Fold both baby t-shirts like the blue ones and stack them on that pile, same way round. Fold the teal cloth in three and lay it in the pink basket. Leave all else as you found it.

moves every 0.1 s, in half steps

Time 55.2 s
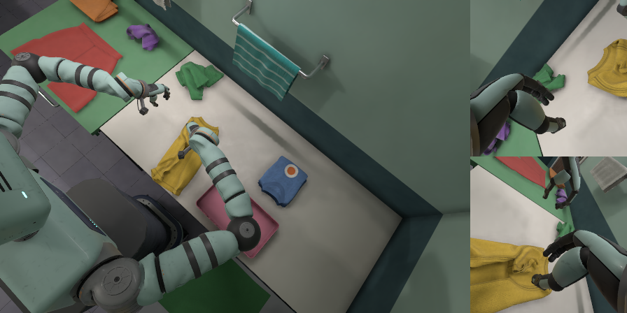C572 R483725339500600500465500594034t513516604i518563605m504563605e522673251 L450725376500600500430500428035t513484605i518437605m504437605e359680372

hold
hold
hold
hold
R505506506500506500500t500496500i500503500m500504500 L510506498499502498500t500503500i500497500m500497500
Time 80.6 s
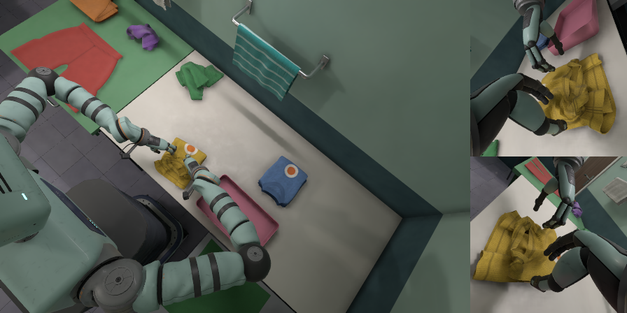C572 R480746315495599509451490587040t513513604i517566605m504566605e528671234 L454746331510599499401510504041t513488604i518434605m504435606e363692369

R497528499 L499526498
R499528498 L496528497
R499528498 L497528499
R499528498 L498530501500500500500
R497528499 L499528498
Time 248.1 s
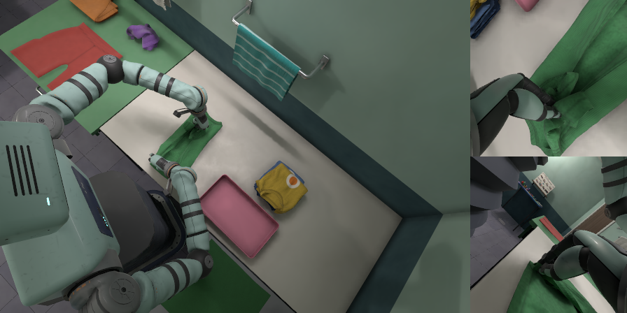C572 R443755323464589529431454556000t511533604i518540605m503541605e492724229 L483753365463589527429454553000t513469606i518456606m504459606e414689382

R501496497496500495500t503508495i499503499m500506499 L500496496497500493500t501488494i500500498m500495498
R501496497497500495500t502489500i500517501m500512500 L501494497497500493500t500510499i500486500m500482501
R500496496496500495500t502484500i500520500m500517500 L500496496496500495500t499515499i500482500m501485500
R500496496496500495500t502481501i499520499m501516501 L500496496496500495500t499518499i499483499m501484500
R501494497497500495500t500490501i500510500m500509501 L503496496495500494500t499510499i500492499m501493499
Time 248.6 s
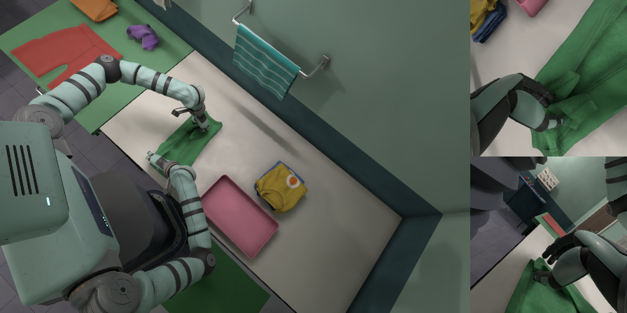C572 R443754323468591525429460558029t513519604i518561605m503559605e494722230 L483752365469592524426461555029t512481604i518439605m503440605e411690383

R503494496497500495500t500497500i500503500 L503496496495500494500t500503500i500499500m500497500
R502496495496500495500 L500496496495500494500
R500496496496500495500t500501500i500498500 L500496496497500493500
R499494498496500495500 L501494497497500495500i500501500
R499494498 L501494497496500495500
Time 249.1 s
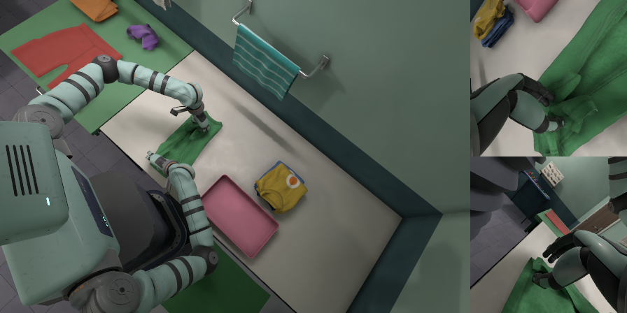C572 R444754322473594522427465559030t513518604i518561605m503561605e497720232 L484752364474595520424468556031t513482605i518439606m503439605e409691383

R500496496499500498500
L498498496499500498500
hold
hold
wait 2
R502480495498500496500t500495500i500505500m500505500 L500482496497500495500t500504500i500496500m500496500
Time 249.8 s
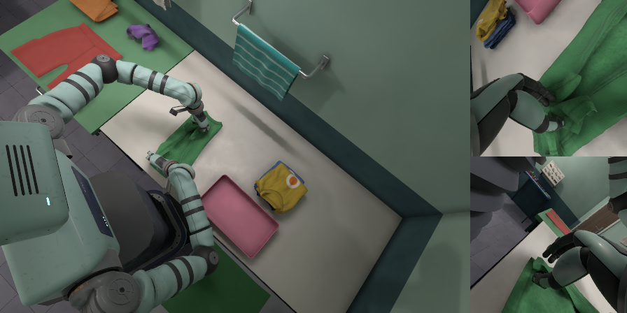C572 R444754322473594522427466559030t513518604i518561605m503561605e497720232 L484752364475595519424469557031t513482605i518439606m503439605e408691383

R506462493495502494500 L502464495493498490500t500505500i500495500m500495500
R515450484491506491500 L501450497490494487500
R525444477490512489500 L499446498489488485500
R535446475490516489500 L495450504491484485500
R545452474490520489500 L494456510491480486500
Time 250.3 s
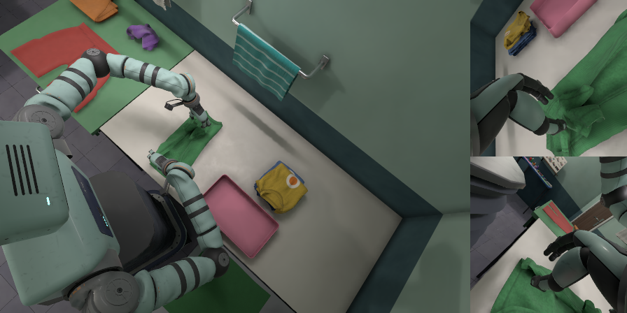C572 R449743318482597517429475566040t513513604i518565605m503566605e506710231 L485742364485598510417482553040t512487605i518435606m503435605e401687387

R552462475489524492500 L491466513493476490500
R557468475490526494500 L490472516496474491500
R561476476490528494500 L488480521497472493500
R561484476493528494500 L486484522498472496500
R549490482496522495500 L488490517499476498500
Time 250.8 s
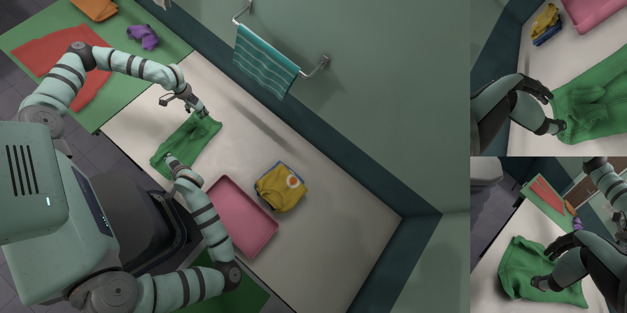C572 R465734312493599511446487583040t513513604i518566605m503566605e514701222 L482734369493600503406492532040t512487605i518434606m503435605e392684389

R533496486496514497500 L492494511501484497500
R516498492497508499500 L496496506502492499500
L498498501
hold
R499496498
B500500501
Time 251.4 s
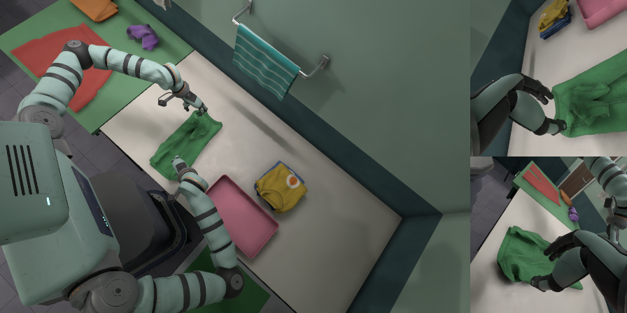C572 R471734310495599509455490589040t513513604i518566605m503566605e515700219 L481734371493600502403493522040t512487605i518434606m503435605e390683389

B497500510
B493500526
B488501542
B484501554
B482501561
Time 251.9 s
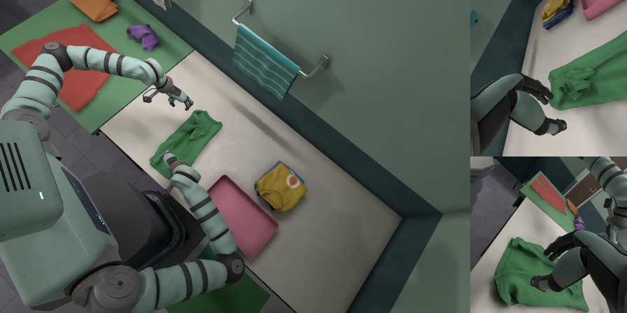C572 R461734315494599509444489582040t513513604i518566605m503566605e514700231 L463734377493600501401493510040t512487605i518434606m503435605e370683385

B482501562
B484500557
B487500546
B492501530
B497500512
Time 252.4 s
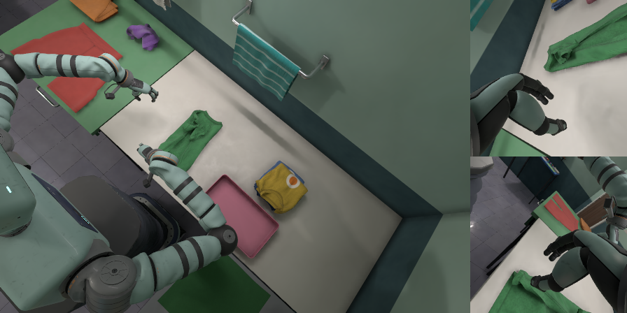C572 R442734321493599507430490571040t513513604i518566605m503566605e510699248 L433734382493600500401493492040t512487605i518434606m503435605e339683372

hold
hold
L500496496500500500500
hold
L496494497
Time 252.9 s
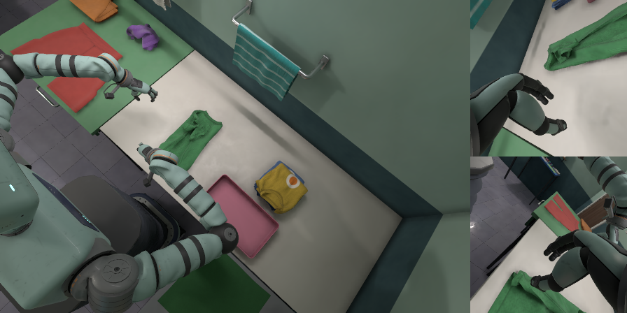C572 R442734321493599507430490570040t513513604i518566605m503566605e510699249 L432734382493600500401493491040t512487605i518434606m503435605e339683372

hold
hold
hold
R520494500500508500500t500503500i500499500m500499500 L519496498499496498500t500497500i500501500
R543492502498516501500t501510499i500495500m500497499 L538496500498490496500t501490499i500506499m500502500
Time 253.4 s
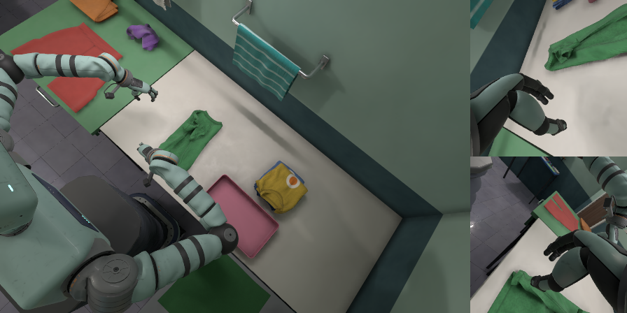C572 R443734321493599507431490572039t513513604i518565605m503566605e511699248 L433734383494600499401494490040t512487605i518435606m503435605e340683372

R565490507496524502500t500503500i500498500m500497500 L558496501498486496500t500497500i500503500
R580490511496530502500t500507499i500496499m500497499 L571498500498482496500t500494499i500504499m500502500
R586492515496532502500t500497500i500500501m500499500 L573498501497480495500t500503500i500499500
R586492519496532500500i500500501 L572498502499482494500m500501500
R583492525496534500500 L569498501499482494500
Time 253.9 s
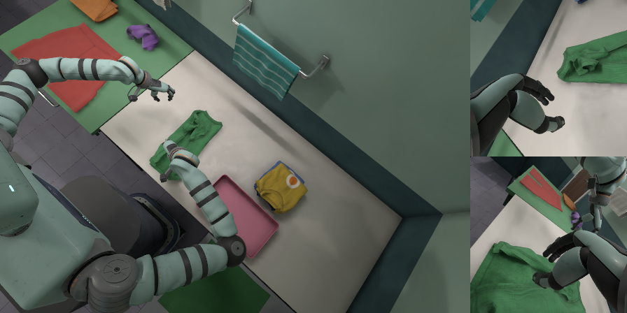C572 R465732326493600505453492588032t513518604i518562606m503563605e516694240 L452734384498600496403497474033t513482604i518438605m503437605e357688373

R579494531496534502500 L567500502497482495500
R576496539496534502500 L564500501497484495500
R573498547496534502500i500500499 L562500500499484494500
R566498555498532501500 L555502500498484496500
R558500561498532501500 L551504500496484497500
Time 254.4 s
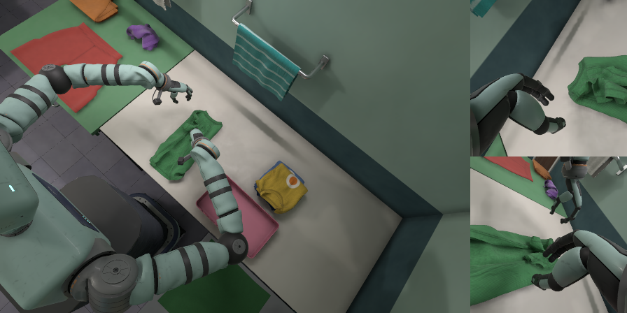C572 R484732336492600504481495598033t513516604i518562605m503563605e516691243 L468735384502600493408500461034t513484604i518437605m503437605e373691370

R553510566496532502500 L546508498498486496500
R553516566496530502500 L539512499499488498500
R549522566499526503500 L535514499499490498500
R546528565499526503500 L532516498498490496500
R542532566498524501500 L528520498498492496500
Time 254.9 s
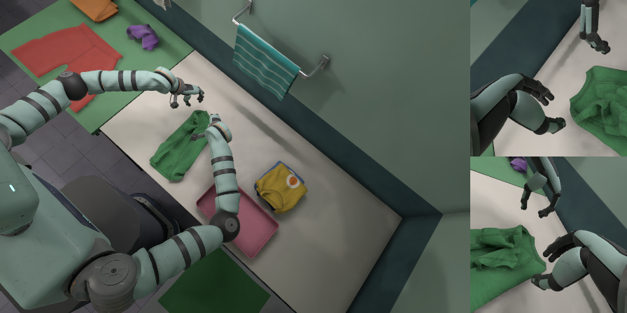C572 R501737356489599503512499599034t513516604i518562605m503563605e510692258 L481740385505599491414500449034t513484604i518437605m503437605e385693366

R537532564498522501500 L522520499499492498500
R526524552500518500500 L514514498499494498500
R516516534502512499500 L510508498
R506508517 L503502496500498500500
hold
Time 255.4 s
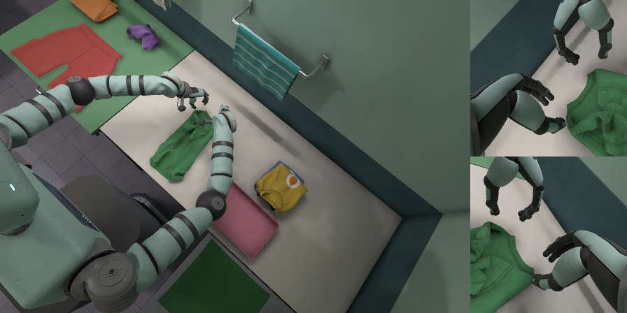C572 R508744369488599503525500597034t513516604i518562605m503563605e500692272 L486744385506599490416500445034t513484604i518437605m503437605e390694363

hold
hold
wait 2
R496496497 L497496499
R495496498
L497496499
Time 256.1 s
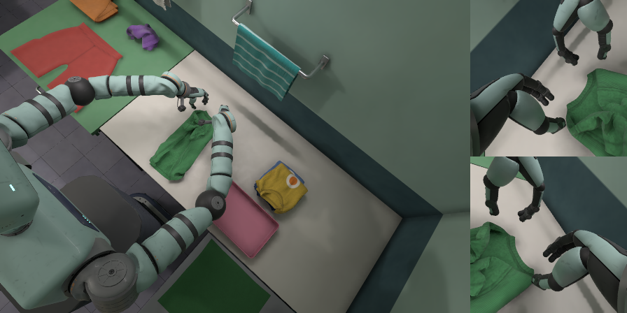C572 R508744369488599504525500597034t513516604i518562605m503563605e500692272 L485744385506599490416500445034t513484604i518437605m503437605e390694363

hold
hold
R496506497500502500500 L498506496
R496516497 L500518496
R496526497500502500500 L499528494500498500500
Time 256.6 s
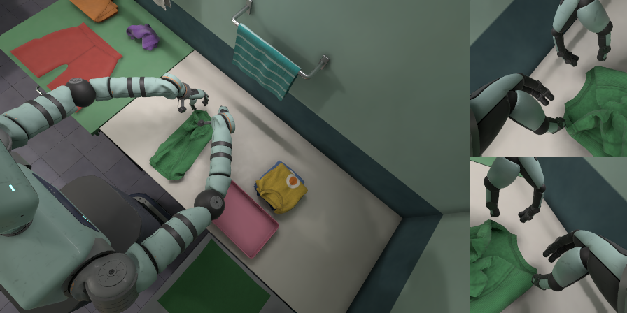C572 R507747369488599504526500596034t513516604i518562605m503563605e499693272 L486747384506599490416500445034t513484604i518437605m503437605e390695362

R496534497 L499534494500496500500
R496538497500504500500 L499538494
R496538497 L499536494500498500500
R498528496499502498500 L498528496
R496516497499502498500 L497518495502498499500
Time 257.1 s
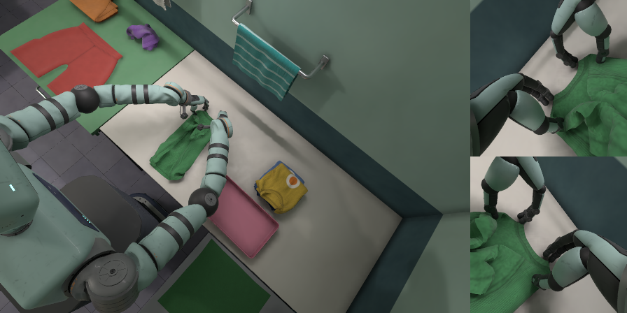C572 R507757369488599503528500596034t513516604i518562605m503563605e495697274 L486757384506599490418499443034t513484604i518437605m503437605e392700359

R498506496 L498506496
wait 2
Rt500499501 L499502498t500501501
hold
Lt500501501
Rt500502500i500497500m500497500 Lt500497500i500503500m500503500
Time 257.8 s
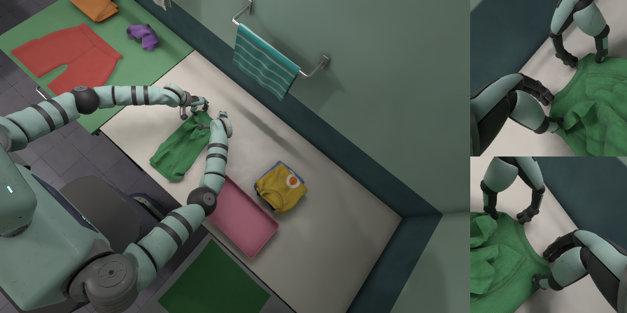C572 R507757369488599503529500596033t513517604i518562605m503563605e494696275 L486757383507599490418500443033t512483604i518437605m503437605e392700358

Rt500504500i500496500m500496500 Lt500495500i500504500m500504500
Rm500495500 Li500504500m500505500
Rt500504500i500496500m500495500 Li500504500m500504500
Rt500504500i500496500m500495500 Lt500495500i500504500m500505500
Rt500504500m500495500 Lt500495500i500504500m500505500
